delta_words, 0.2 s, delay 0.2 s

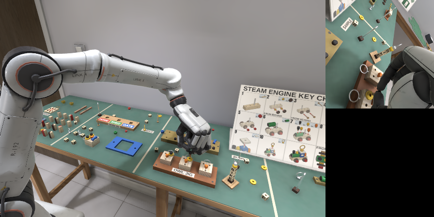R 117 455 513, -14 96 -24, 86 0 -51, 0, tips 25 51 155, 26 78 157, 9 64 89, -15 61 80, -31 59 72. Camera 530, 1 45 89, 100 -2 0

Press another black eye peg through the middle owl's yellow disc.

R down 3 near 1 tipaway 2 tipleft 3t502513494i502488493m500500500r500501500l501500500
